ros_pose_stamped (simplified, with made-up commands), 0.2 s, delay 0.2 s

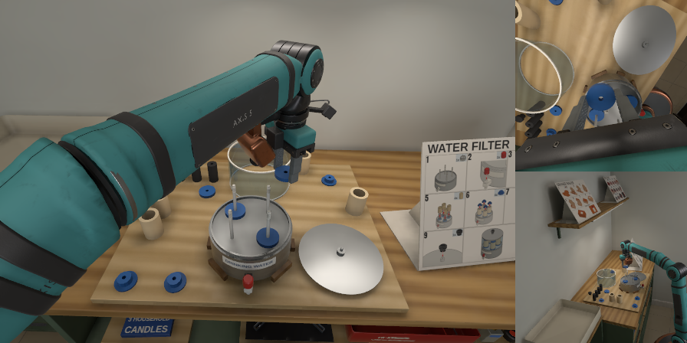R 520 -500 206, 0 0 -100, -95 -32 0, 47. Camera 65 -326 573, 77 -19 -61, -23 -97 1
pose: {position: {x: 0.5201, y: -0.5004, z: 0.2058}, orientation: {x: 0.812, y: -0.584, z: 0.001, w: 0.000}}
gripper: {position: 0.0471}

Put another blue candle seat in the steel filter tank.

pose: {position: {x: 0.5027, y: -0.4551, z: 0.2033}, orientation: {x: 0.843, y: -0.538, z: 0.000, w: 0.000}}
gripper: {position: 0.0393}
